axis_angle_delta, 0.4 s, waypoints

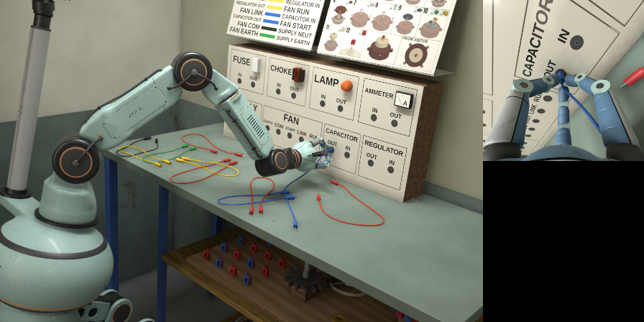R 673 -277 86, 100 1 -7, -7 8 -99, 10, tips 0 -14 146, 10 6 145, -11 7 145. Base. Camera -693 -1259 630, 67 66 -34, 72 -69 7

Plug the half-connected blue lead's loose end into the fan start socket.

rotation: -0.25 -0.91 0.32 0.1; gripper: 2.7; thumb: 0.0 -0.8 0.0; index: 0.8 0.5 0.1; middle: -0.8 0.4 0.1
base: 0.0 0.0 0.0
